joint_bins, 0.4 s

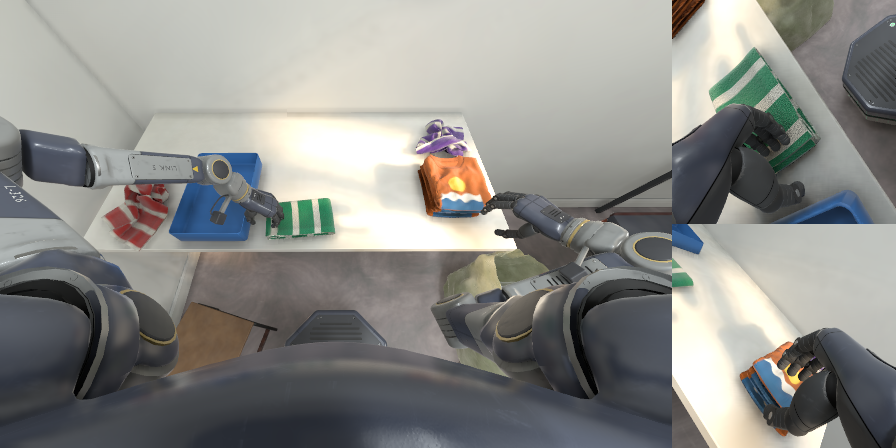R joints 47 19 22 105 60 -115 -66, 363 -392 177, 32 19 -93, 81 46 37, 44, tips 15 17 124, 21 76 126, 4 77 126, -13 77 122, -27 79 109. L joints 44 95 -134 87 -51 36 106, 433 228 41, -1 26 -97, -4 96 26, 47, tips 15 -16 124, 21 -77 125, 4 -78 125, -13 -78 121, -27 -80 109. Torso joints 622. Base. Head 0 62. Camera 98 0 664, 47 0 -88, 0 -100 0

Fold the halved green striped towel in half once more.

128 128 128 128 128 128 127 118 128 128 128 128 128 128 128 128 128 128 128 128 128 128 128 127 128 128 129 119 129 137 122 128 128 128 128 128 128 128 129 128 128 128 128 128 128 128 129 128 128 128 128 128
